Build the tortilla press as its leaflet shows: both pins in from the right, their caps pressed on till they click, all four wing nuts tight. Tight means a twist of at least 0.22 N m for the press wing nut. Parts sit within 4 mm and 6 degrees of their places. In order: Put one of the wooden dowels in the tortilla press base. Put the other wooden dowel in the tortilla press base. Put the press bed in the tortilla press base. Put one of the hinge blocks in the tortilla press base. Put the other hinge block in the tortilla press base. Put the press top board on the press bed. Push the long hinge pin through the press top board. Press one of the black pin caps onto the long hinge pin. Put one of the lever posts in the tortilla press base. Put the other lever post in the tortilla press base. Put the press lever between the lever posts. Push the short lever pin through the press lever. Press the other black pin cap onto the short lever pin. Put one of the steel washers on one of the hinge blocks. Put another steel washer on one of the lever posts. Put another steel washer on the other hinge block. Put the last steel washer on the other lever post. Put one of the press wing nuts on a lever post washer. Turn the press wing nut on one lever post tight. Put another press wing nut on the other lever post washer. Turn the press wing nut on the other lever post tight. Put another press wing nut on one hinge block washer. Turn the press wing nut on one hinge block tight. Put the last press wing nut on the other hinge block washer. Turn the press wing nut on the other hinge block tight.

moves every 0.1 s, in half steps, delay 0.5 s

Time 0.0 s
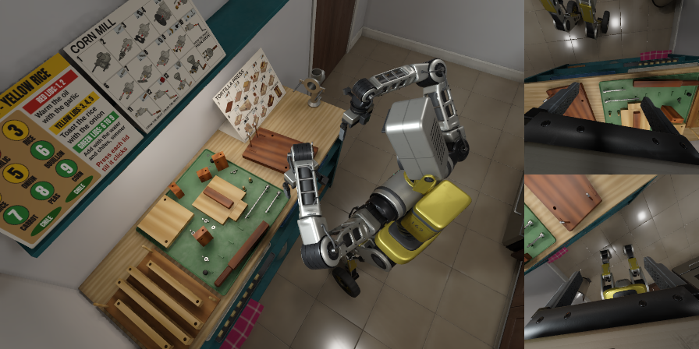C560 R562739432500600500580500561110e627697461 L507739373500600500420500439110e515702303

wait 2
L496502501501500502500
L489504503505498505500
L481508507506498508500
L473510509507498510500e504502493
L466510509510496515500e508504488
L459510511513496520500e504508485
L453512514516498523500e502512484
L448510516518498526500e503516482
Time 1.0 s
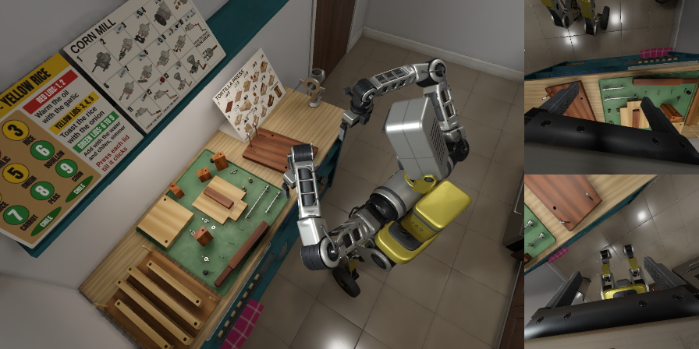C560 R562739432500600500580500561110e627697461 L504740373496600503421499439110e514703302

L443506517519500528500e503518482
L441504519520502533500e504518480
L438500522521506535500e502520480
L439496524523510538500e502524480
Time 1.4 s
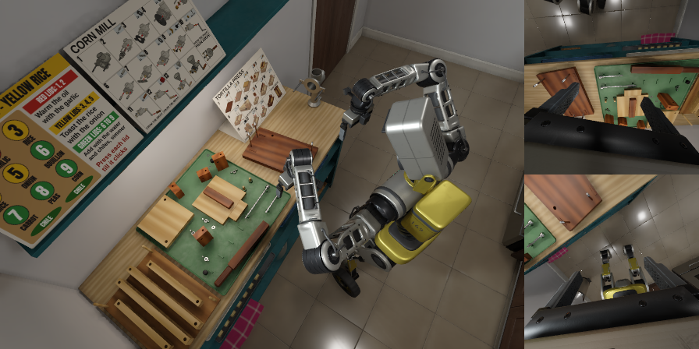C560 R562739432500600500580500561110e627697461 L495743376482598512423494436110e515704299

L444490528522512540500e502526480
L453484533523516542500e502528480
L462478539523522544500e500530479
L475474545522528546500e499532481
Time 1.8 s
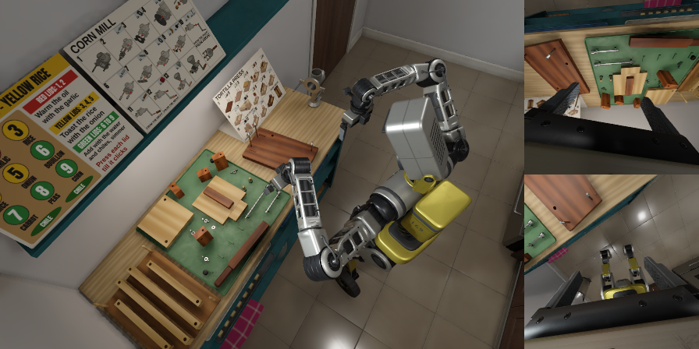C560 R562739432500600500580500561110e627697461 L482744380460588527424485436110e516708295

L492468550524532546500e499534483
L507454556529536546500e496538484
L516432561537540546500e491544489
L526414561544544544500e485550494
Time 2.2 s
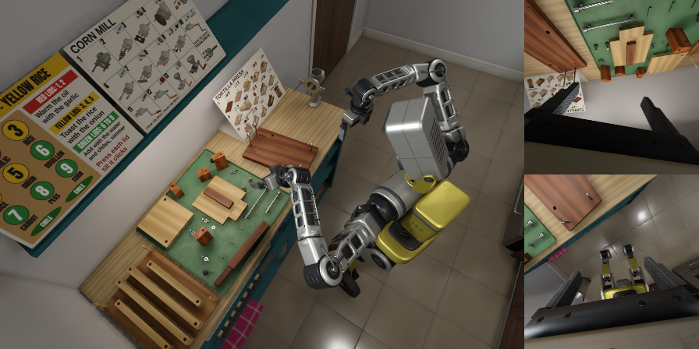C560 R562739432500600500580500561110e627697461 L471740388441565547423472442110e516714291

L544408558547546540500e479554500
L564412552542550541500
L586424543536556543500
L604442536529558546500
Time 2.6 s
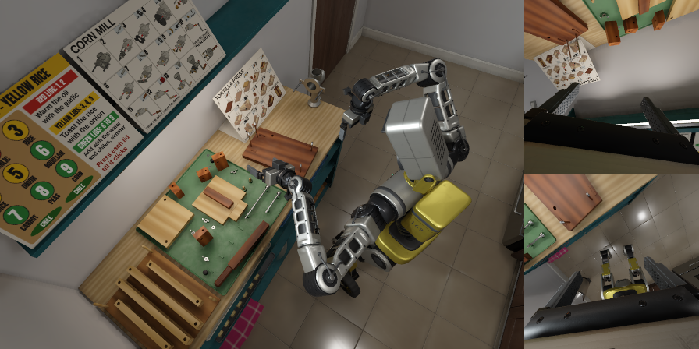C560 R562739432500600500580500561110e627697461 L472730400441529575422456455110e515723288

L619462527522560546500
L629484520515562548500e469532529
L632510510506562552500e470524533
L630536502497562553500e471520536
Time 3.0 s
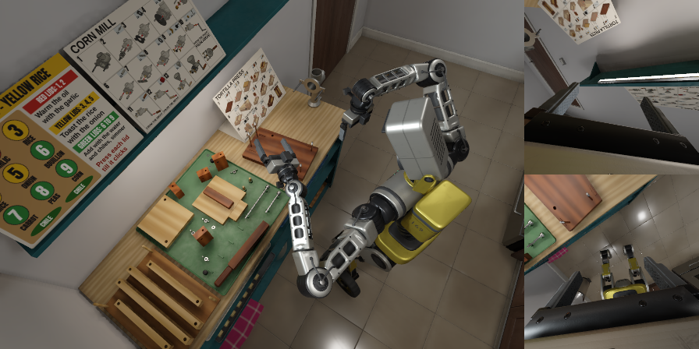C560 R562739432500600500580500561110e627697461 L486711411472487595424443470110e510734289

L623560493491558556500e473514538
L608578487486554556500e472510540
Re500496500 L588594481479552559500e474502540
Re501498498 L567606475473546559500e476494541
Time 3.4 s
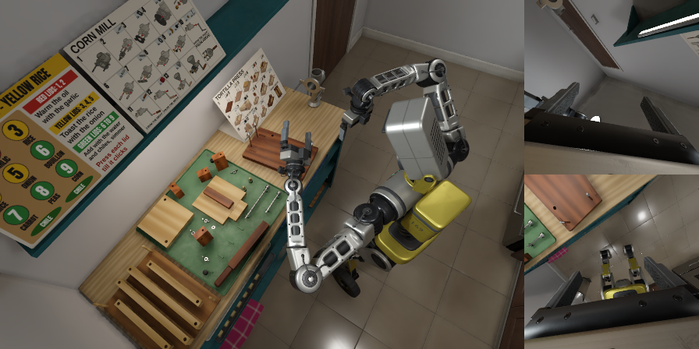C560 R562739432500600500580500561110e627697461 L514707416526476594441419495110e504741295

L548618470469544564500e480490542
L521614469468536562500e483486539
L495606467466528561500e485482537
L476596466465522559500e487480532
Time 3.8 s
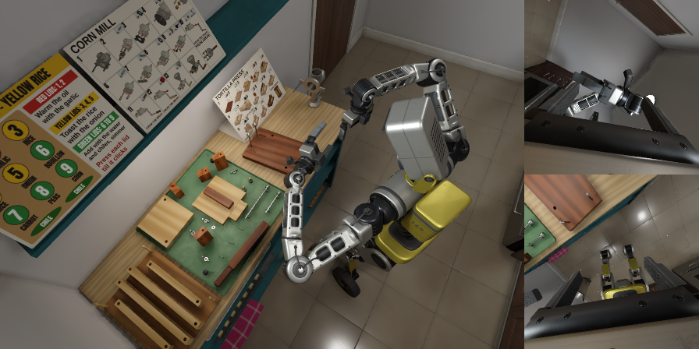C560 R562739432500600500580500561110e627696461 L537723413566504575482404520110e498743303

L462582466465516557500e489478530
L449568467468512555500e492474527
L442556469469508551500e495472526
L440542470472504548500e496476522
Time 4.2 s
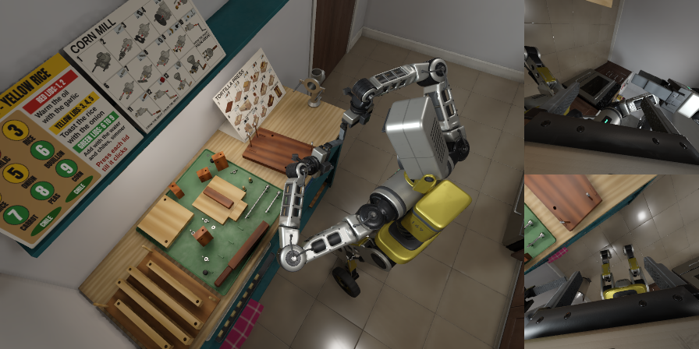C560 R562739432500600500580500561110e627696460 L543748406570553548536416541110e494740312

L439528472475502543500e498476520
L443518475476500539500
L448510479480498534500
L455504483486498529500
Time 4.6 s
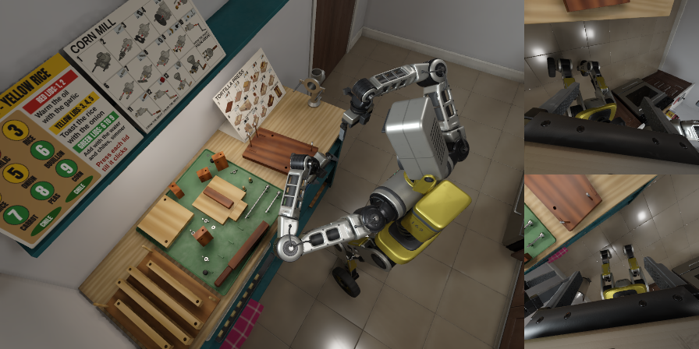C560 R562739432500600500580500561110e627697460 L532764399544587524569450553110e492735318

L465502486487498523500e502482509
L474500489491498518500
L481498493494498513500
L491500495
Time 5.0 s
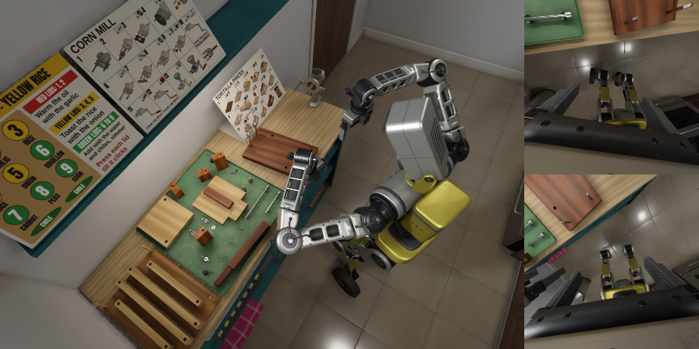C560 R562739432500600500580500561110e627696460 L519769394516598508579483559110e492731322

L497500497499500502500
hold
hold
L490500485
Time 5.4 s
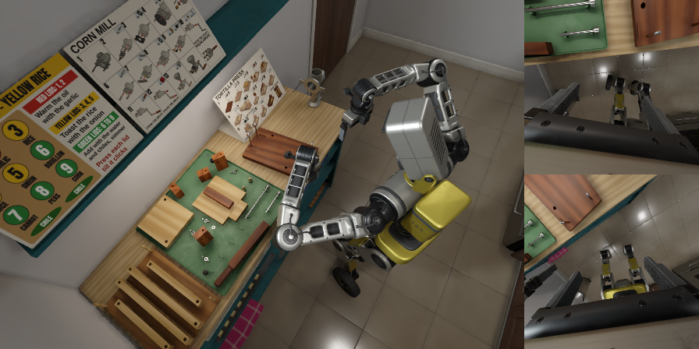C560 R562739432500600500580500561110e627697460 L513769391501600501580499561110e492728323

L476500466498500499500
L464500450
L458500444
L464500452
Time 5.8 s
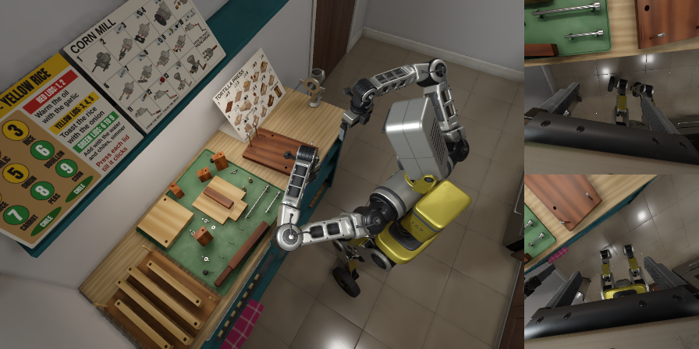C560 R562739432500600500580500561110e627697460 L512769391500600500579500561110e492728323

L476498466
L488500484
L495500496
hold
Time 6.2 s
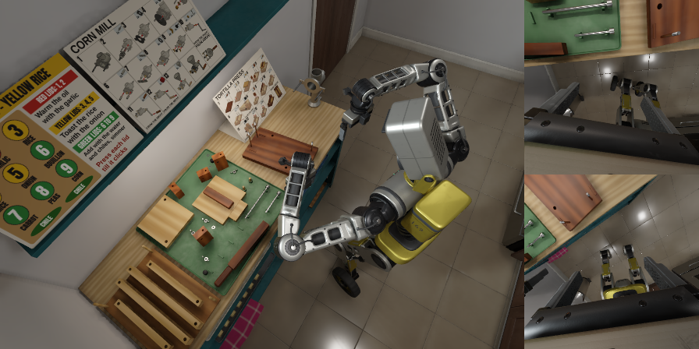C560 R562739432500600500580500561110e627697460 L505769381500600500579500561110e494734312

hold
hold
B498500506
B495500515
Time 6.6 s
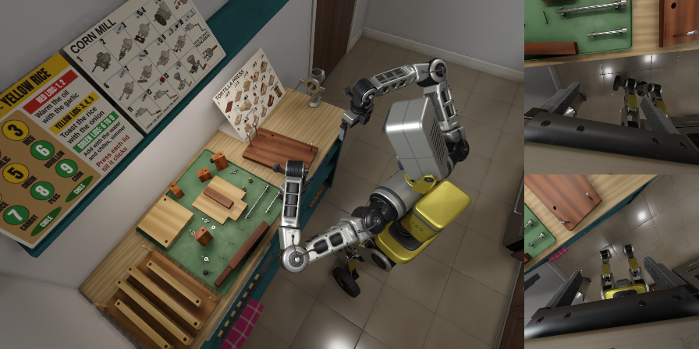C560 R562739432500600500580500561110e627697460 L502769376500600500579500561110e496736308

B491500526
L501500496 B487500537
B483499546
R499500498 B481499554
B479499562
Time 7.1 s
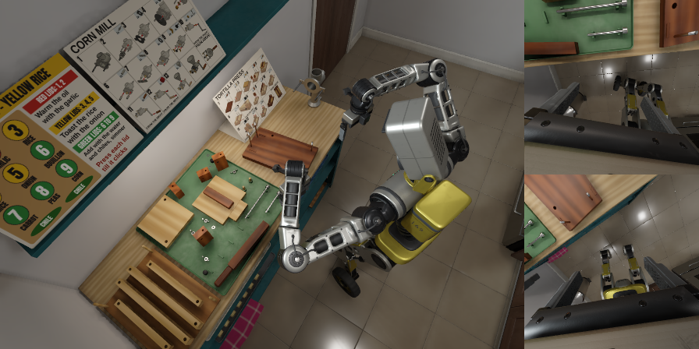C560 R561739431500600500579500562110e626697460 L502769375500600499579500562110e498736305

B477498568
L501500498 B475498572
B473498575
B473498577
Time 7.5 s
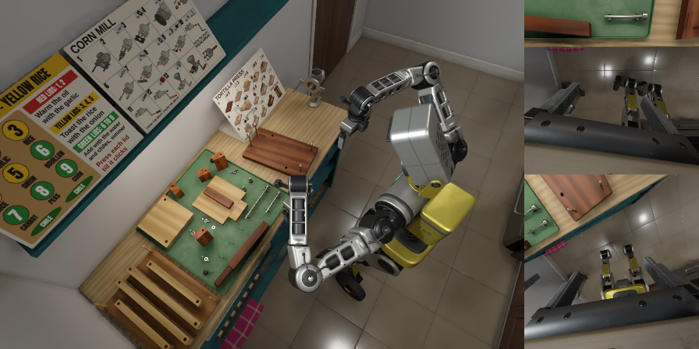C560 R558739419500600500571500571110e617697455 L506769356500600500571500571110e512736284

B473498577
L500500500 B474498575
B475499572
B477499568
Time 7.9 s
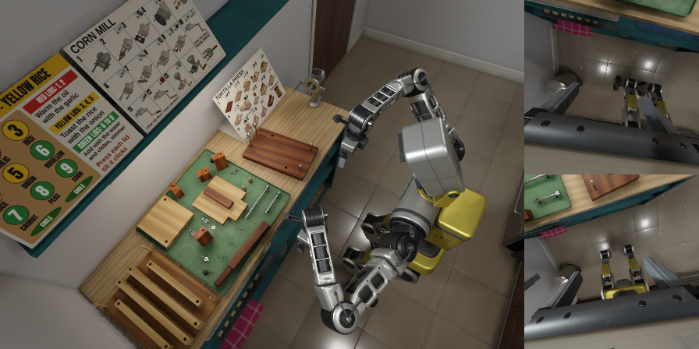C560 R554739401500600500556500583110e608697448 L515769329500600500556500583110e531737263

R500500500 B479499562
L499500502 B481499554
B484499546
B487499537
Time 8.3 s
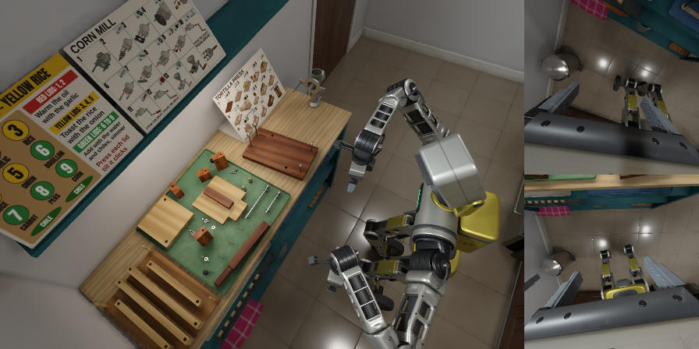C560 R557739375500600500533500595110e594697433 L538769295500600500532500595110e575737233

R499500502 L498500501 B491500527
B494500516
L497500503 B499500506
B505500504
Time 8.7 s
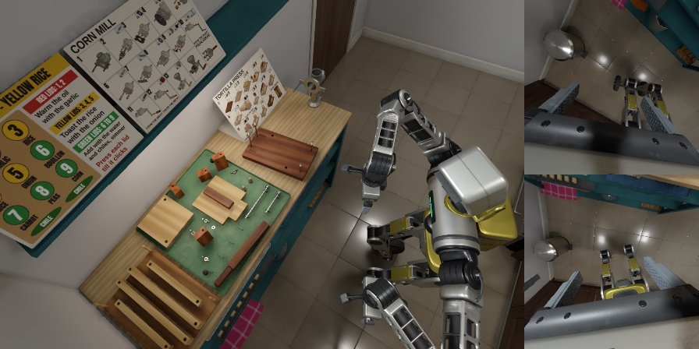C560 R562739357500600500515500599110e589697422 L558769275500600500515500599110e604737222

B513500509
B521500517
B530501525
L499502498 B537501531
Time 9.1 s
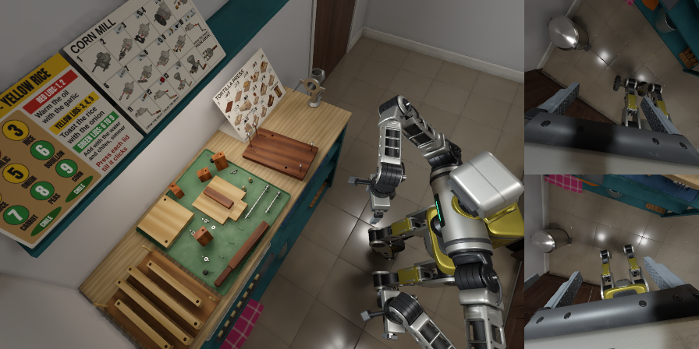C560 R565739351500600500508500600110e587697418 L567769269500600500507500600110e614736219

L499502498 B544502536
B550502540
B556502545
B561502549
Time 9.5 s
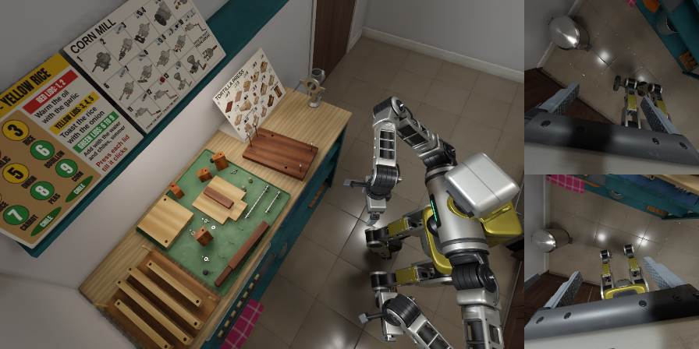C560 R558739348500600500504500600110e575697416 L563769266500600500504500600110e611736218

B564503552
L501500498 B566504554
B568504555
B568504555
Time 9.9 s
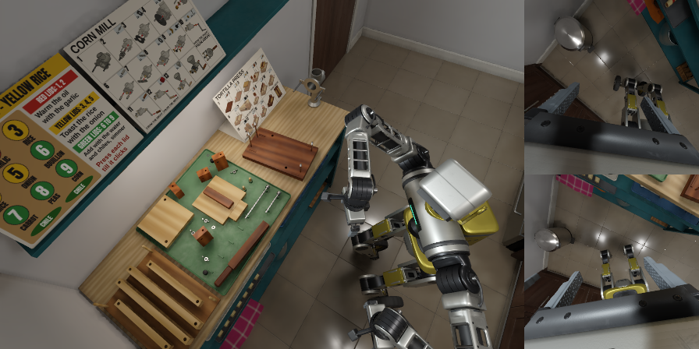C560 R538739338500600500492500600110e545697406 L552769257500600500492500600110e605736215

B568503555
B566503554
B563503552
B560503549
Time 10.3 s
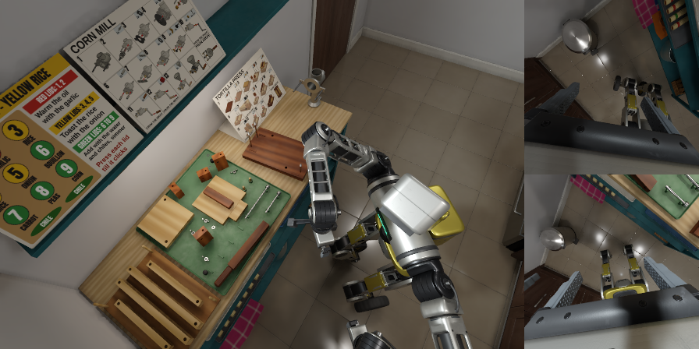C560 R511739319500600500476500597110e507697387 L539769242500600500476500597110e598737209

B555502545
B550502540
B543502535
L500500500 B536501529
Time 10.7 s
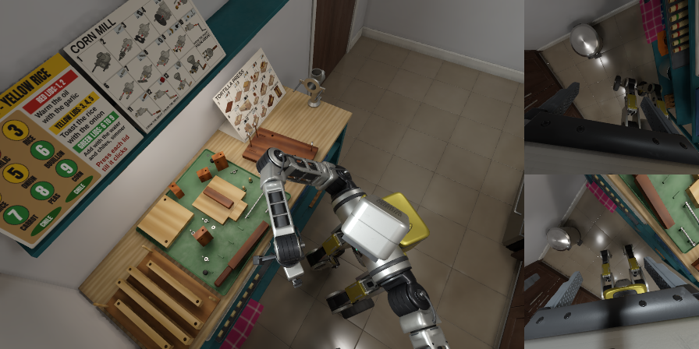C560 R488739296500600500460500592110e472697363 L528769224500600500460500592110e592737202

B529500523
B521500517
R499500502 L499500502 B512500511
B505500504
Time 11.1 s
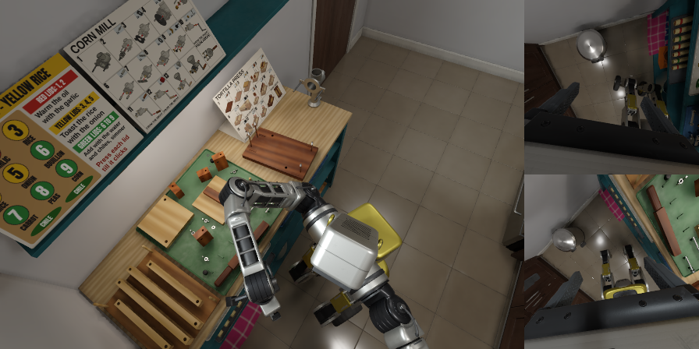C560 R472739274500600500448500585110e449697340 L521769209500600500448500585110e588737196

hold
B499500498
B499500498
B500500498
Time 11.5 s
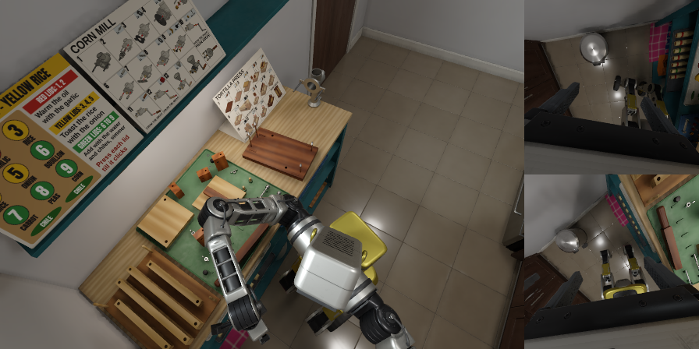C560 R465739264500600500443500582110e440697330 L519769202501600500443500582110e587736193

B501500497
B501500496
B500500495
B500500495
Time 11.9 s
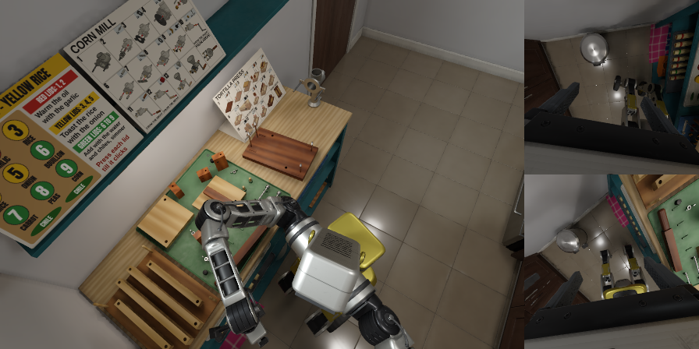C560 R465739263500600500442500582110e439697329 L519769201500600500442500582110e586736193

B500500494
B500500494
B500500493
B500500493
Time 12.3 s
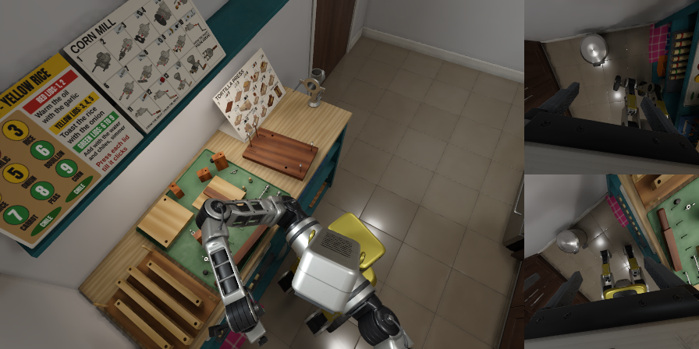C560 R464739264500600500443500582110e439697331 L517769201500600500443500582110e585736192

B500500493
B500500492
B500500491
B500500492
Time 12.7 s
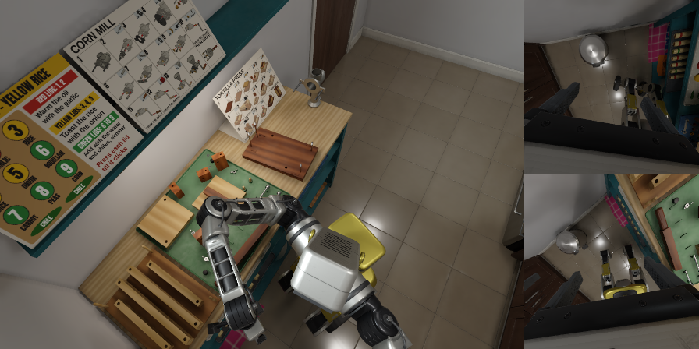C560 R463739265500600500445500583110e440697333 L515769202500600500445500583110e582736191

B500500492
B500500491
B500500491
B500500492
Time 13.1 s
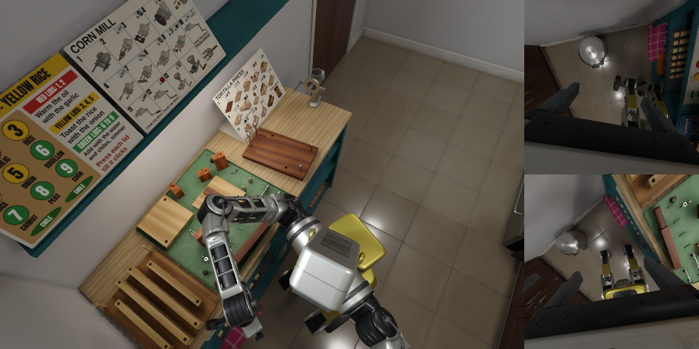C560 R462739267500600500447500585110e440697335 L513769202500600500447500585110e579736190

B500500492
B500500491
B500500491
B500500492
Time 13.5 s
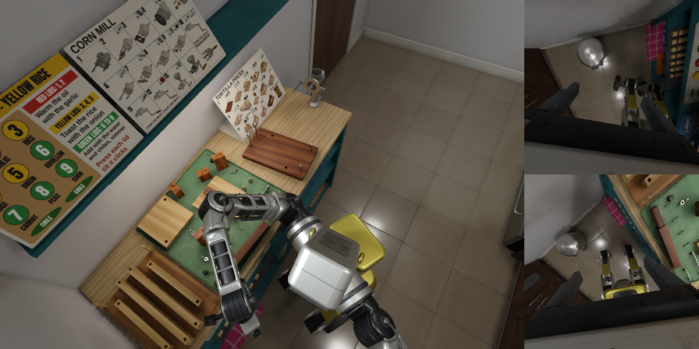C560 R461739269500600500449500586110e441697337 L510769203500600500449500586110e577736189

B500500493
B500500493
B500500493
B500500494
